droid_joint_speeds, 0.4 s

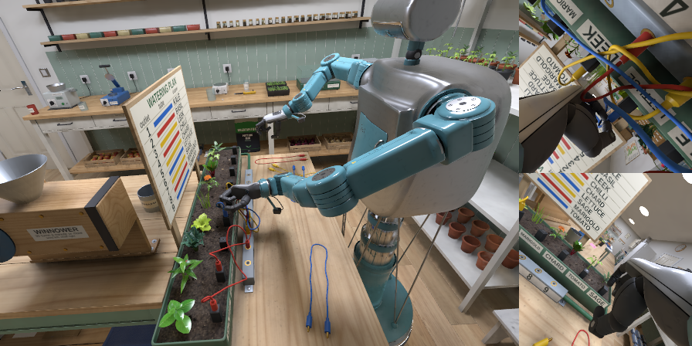R joints 104 85 -127 135 7 -49 89, 445 -332 176, 36 0 -93, 93 0 36, 28, tips 16 17 109, 16 76 109, 6 44 74. L joints 72 12 -111 80 -18 -88 29, 610 120 147, 66 75 -5, -75 66 0, 0, tips 18 -38 106, 19 -54 108, 7 -44 67. Torso joints 379. Base. Camera 479 717 652, 1 -84 -54, -100 3 -7

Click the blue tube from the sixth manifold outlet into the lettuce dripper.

[0.00, 0.00, 0.00, 0.00, 0.00, 0.00, 0.00, 0.58, -0.001, -0.006, 0.010, 0.000, 0.007, 0.011, 0.000, 0.000, 0.000, 0.00, 0.00, 0.00, 0.00, 0.00, 0.00, 0.00, 0.93, -0.003, 0.016, 0.005, -0.004, -0.016, 0.006, 0.000, -0.001, 0.009, 0.000, 0.000, 0.000, 0.000]
